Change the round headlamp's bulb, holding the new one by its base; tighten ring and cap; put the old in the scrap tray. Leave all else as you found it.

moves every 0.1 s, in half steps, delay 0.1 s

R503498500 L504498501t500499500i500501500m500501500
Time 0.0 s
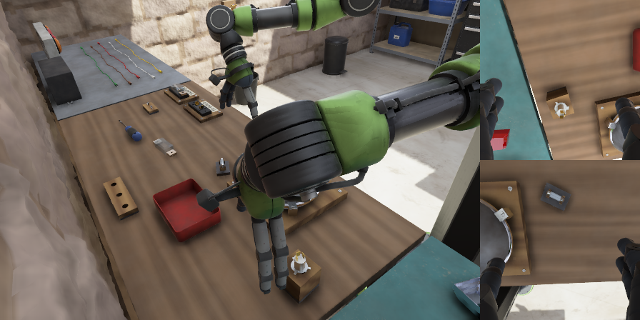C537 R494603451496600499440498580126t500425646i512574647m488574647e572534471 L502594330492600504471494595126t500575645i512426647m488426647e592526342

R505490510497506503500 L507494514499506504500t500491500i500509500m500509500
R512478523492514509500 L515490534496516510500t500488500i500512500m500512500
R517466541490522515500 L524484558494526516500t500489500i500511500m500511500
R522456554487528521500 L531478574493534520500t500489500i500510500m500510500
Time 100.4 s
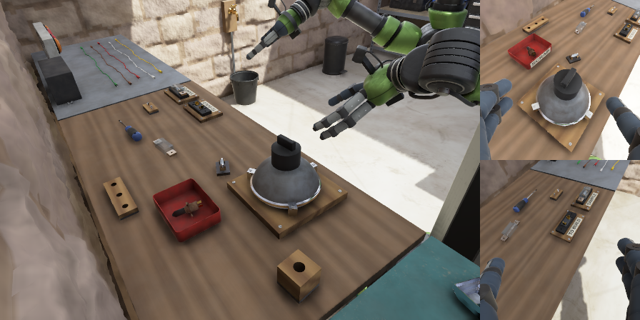C537 R511574501429565529538500593126t500425646i512574647m488574647e632571475 L544577395429565527536500593110t500564646i512437647m488437647e658571367

L505494497
hold
hold
hold
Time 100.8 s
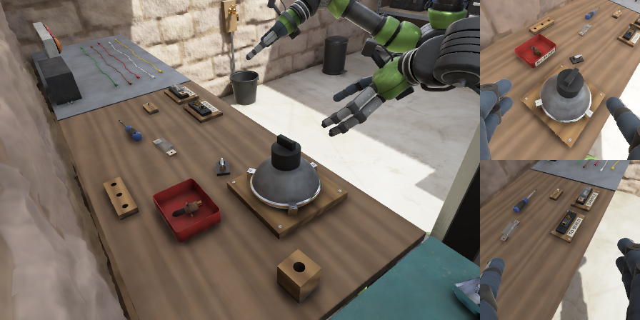C537 R511574501429565529538500593126t500425646i512574647m488574647e632571475 L546574393428565525533499595110t500564646i512437647m488437647e660571367

hold
hold
hold
hold
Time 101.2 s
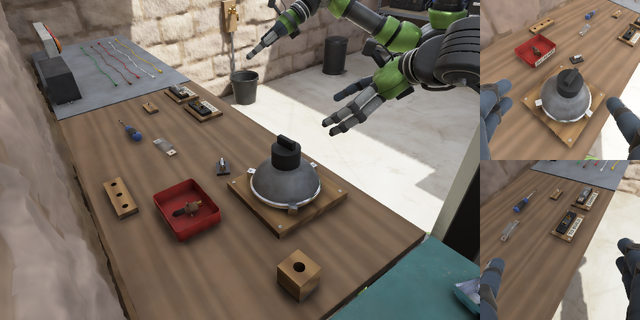C537 R511574501429565529538500593126t500425646i512574647m488574647e632571475 L546574393428565525533500595110t500564646i512437647m488437647e660571367

hold
hold
hold
hold
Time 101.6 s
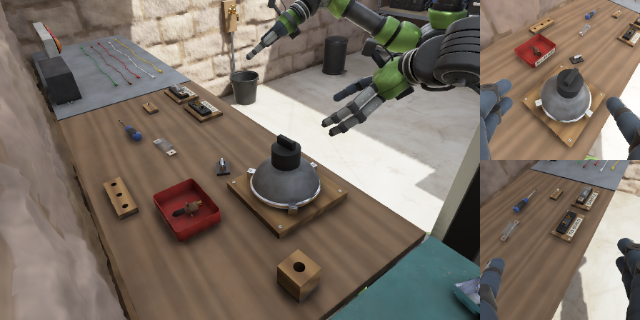C537 R511574501429565529538500593126t500425646i512574647m488574647e632571475 L546574393428565525533500595110t500564646i512437647m488437647e660571367

done
